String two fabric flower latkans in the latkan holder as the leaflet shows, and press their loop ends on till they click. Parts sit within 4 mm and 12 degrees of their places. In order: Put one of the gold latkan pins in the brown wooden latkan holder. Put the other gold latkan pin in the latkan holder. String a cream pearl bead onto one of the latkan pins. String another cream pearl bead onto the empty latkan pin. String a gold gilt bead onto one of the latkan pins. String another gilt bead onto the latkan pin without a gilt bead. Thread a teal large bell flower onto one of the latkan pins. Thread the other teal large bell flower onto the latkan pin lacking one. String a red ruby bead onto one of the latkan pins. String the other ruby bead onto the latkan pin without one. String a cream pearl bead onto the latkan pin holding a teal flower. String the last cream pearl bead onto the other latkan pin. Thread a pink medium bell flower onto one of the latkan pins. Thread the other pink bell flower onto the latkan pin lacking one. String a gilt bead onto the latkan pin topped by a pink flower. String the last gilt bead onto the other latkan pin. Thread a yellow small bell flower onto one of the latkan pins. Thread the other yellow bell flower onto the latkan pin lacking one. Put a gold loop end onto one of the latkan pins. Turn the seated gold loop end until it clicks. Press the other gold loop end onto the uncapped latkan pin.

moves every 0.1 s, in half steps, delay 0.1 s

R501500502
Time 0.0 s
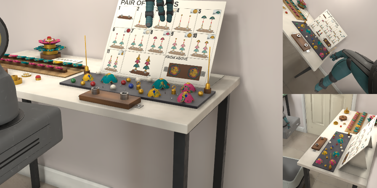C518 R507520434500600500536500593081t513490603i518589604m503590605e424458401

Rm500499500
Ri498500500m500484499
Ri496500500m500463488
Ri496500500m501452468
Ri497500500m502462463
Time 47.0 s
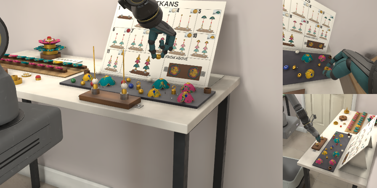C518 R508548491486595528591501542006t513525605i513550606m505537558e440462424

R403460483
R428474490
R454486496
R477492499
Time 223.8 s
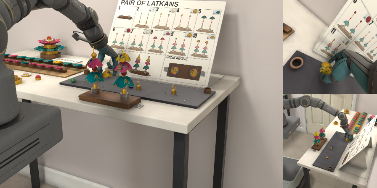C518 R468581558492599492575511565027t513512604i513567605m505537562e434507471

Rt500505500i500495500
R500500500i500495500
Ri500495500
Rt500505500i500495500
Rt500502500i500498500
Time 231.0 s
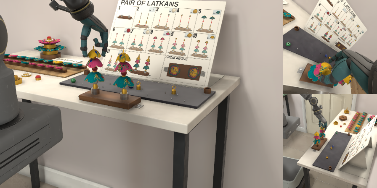C518 R465550502492599493576511564031t512509604i513569606m505536562e427460424

R539412501503468496500t500504499i500496499
R571450515503462496500t502516496i502484496m500500498
R593498530505458497500t500502500i500497500m500500501
R599548538505456497500m500500501
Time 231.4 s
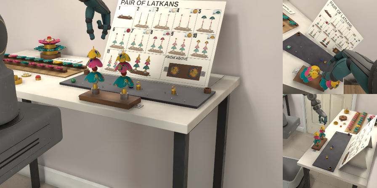C518 R470537502494600494566509574013t513521604i513557605m505537562e427459418

R596578540506454494500t500502500i500498500m500500501
R584596540508454493500t502518494i503481493m500500498
R575608540509456495500t500499500i500502500m500501500
R567614538508458498500t499495502i498507502m500500501
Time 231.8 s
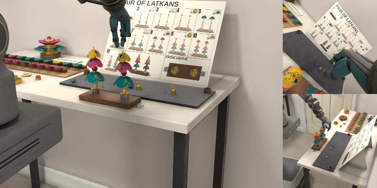C518 R485547509498600495546505589002t513528603i514549604m505536562e435463431

R559616536508462498500i498512503m500500501
R545602532506468499500
R533584525506476499500t500498500i499501500
R520556519
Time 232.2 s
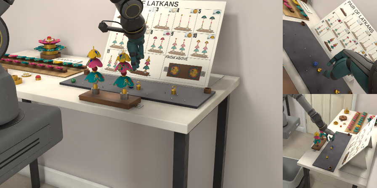C518 R495565515500600499525501597009t512524605i513555605m505537562e453473438

R512534509502492499500
hold
hold
hold
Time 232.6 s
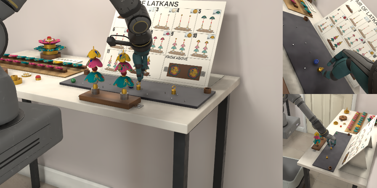C518 R498573517500600500519500598010t513523604i512555605m505537562e460479440

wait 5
R496508500500502500500
R492516502500504500500
R489522501
R492520502
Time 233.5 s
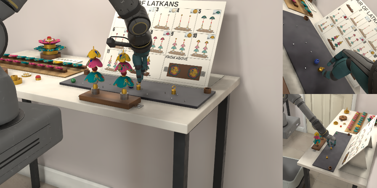C518 R498574517500600500519500598010t513523604i512555605m505537562e460479440

R496514500
hold
hold
hold
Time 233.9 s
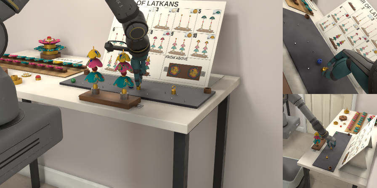C518 R497577517500600500520500598010t513523604i512555605m505537562e461480441

Rt500503500i500497500
Rt500505500i500495500
hold
Rt500504500i501495500
Rt500504500i501495500
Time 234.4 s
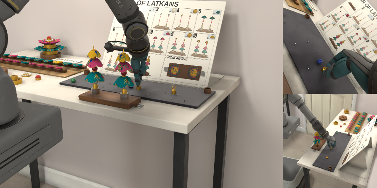C518 R497577517500600500520500598004t513527604i513551605m505537562e461480441

Rt500504500i501495500
Rt500504500i500495500
Rt500504500i500495500
Rt500504500
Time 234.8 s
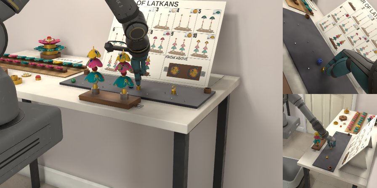C518 R497577517500600500520500598000t513531604i514546606m505537562e461480441

hold
Rt500503499i501495498
Rt501507497i502491497m500500497
R500496500500502500500t501508497
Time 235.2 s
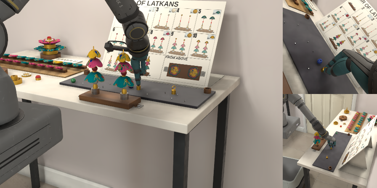C518 R497577517500600500520500598000t513532605i514544606m505537562e461480441

R499470494500506500500t501509497i502491497
R497438483500510500500m500500497
R497404465500520500500
R494384448500530500500m500500497
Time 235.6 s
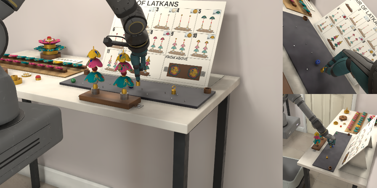C518 R496571516501600500524500597000t513533604i516543606m505537558e458478440

R490376434500540500500
R486378425501544502500m500500497
R481384417501544502500
R476394413501542502500
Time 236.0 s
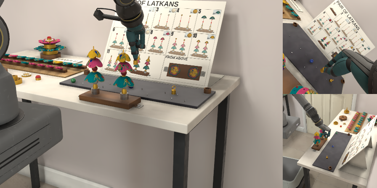C518 R495552506501600500543499590000t513533604i516543606m505537555e443466432

R473418414498536501500t502508497m500501498
R470444427498526501500
R478470448498516501500
R487484468498508501500
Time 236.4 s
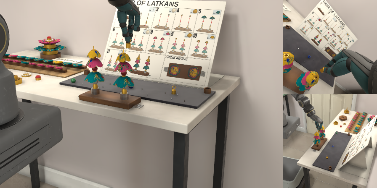C518 R490538492500600501560499580000t513533604i516543606m505538553e430459418

hold
hold
hold
hold
hold
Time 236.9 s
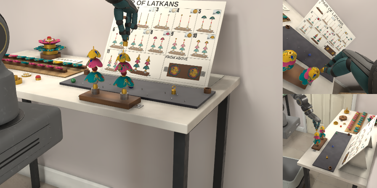C518 R489537490500600500562500579000t514533604i516543606m505538553e428458413

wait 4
R495502498505506493500
R490504499509510488500
R488508500512510489500
R494512501
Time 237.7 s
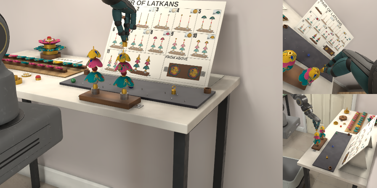C518 R488537489504600503564495577000t514533604i516543606m505538553e427458412

R498518501t503508498i500491497
R501518502
R500514500
hold
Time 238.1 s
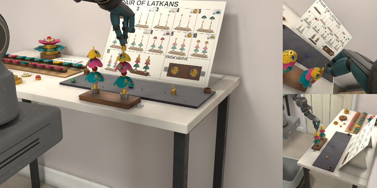C518 R488540490506600506565492575000t514532605i515543605m505538553e427458411

hold
hold
R503500501
hold
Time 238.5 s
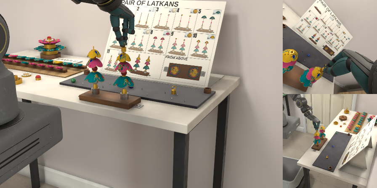C518 R487541490506600506565492575000t515532605i515543605m505538553e427458412

hold
hold
R500502500i500493497
R500504500
R500506500
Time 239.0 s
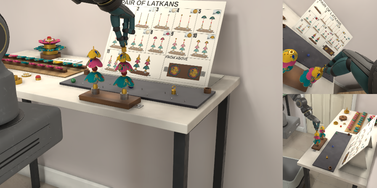C518 R488541490506600506565492575000t515532605i515542605m505538553e427458412

R501506502
hold
Rt501510496i501495498
hold
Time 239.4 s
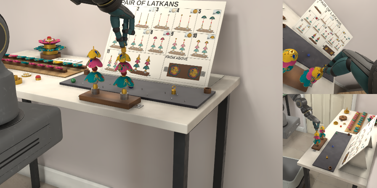C518 R487541490506600506565492575000t515532605i514542605m505538553e427458412

hold
R500508500t501518493i502488495m500500501
R500510500t502527487i504479489
R500514500t503530484i505475485
